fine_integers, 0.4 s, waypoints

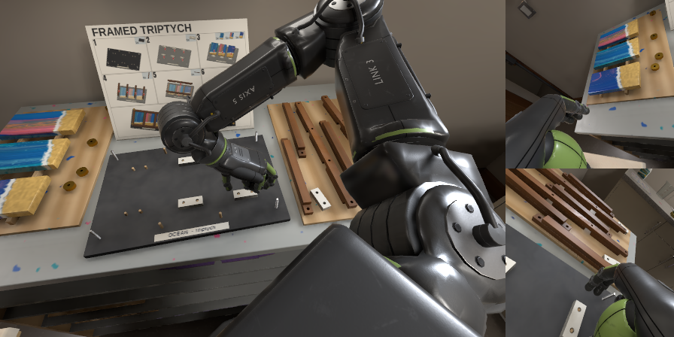R 329 -252 57, 2 0 -100, -53 -85 -1, 67, tips 15 7 125, 24 87 125, 6 90 126, -10 41 64, -22 40 58. L 438 274 215, 1 0 -100, -100 0 -1, 96, tips 15 12 123, 21 -106 124, 4 -106 125, -13 -107 122, -28 -104 102. Base. Head -41 50. Camera 80 -50 494, 48 -43 -77, -66 -75 0
32921,-25190,5745,-30132,8708,-294,6667,1479,667,12461,2376,8696,12540,605,8973,12568,-980,4092,6437,-2178,3960,5759,43850,27394,21456,-22173,22192,-107,9600,1505,1200,12308,2108,-10565,12424,400,-10619,12530,-1252,-10691,12154,-2812,-10437,10222,0,0,0,-7225,8716

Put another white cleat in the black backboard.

28953,-29691,9745,-27437,15202,-169,6600,1491,593,12462,2376,8742,12540,605,8763,12566,-980,3996,6601,-2168,3963,5862,43839,27415,21464,-22211,22238,3,9600,1505,1200,12308,2108,-10565,12424,400,-10618,12530,-1252,-10692,12153,-2812,-10436,10222,9,11,7,-7209,8717
